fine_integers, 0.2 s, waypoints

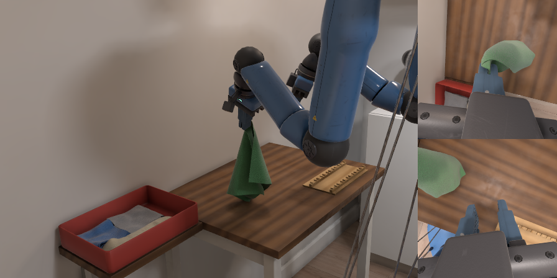R 471 -134 273, 37 20 -91, 55 -83 4, 31. L 492 52 280, 35 -31 -88, -93 1 -37, 2. Base. Camera -380 1066 702, 67 -66 -33, -72 -70 -5
47077,-13351,27332,-28552,-8733,-6466,3086,49181,5216,28004,-20517,21970,-7421,192,0,0,0

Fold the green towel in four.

47083,-13346,27328,-28568,-8713,-6434,3086,49190,5219,28008,-20504,21969,-7432,0,-1,9,1
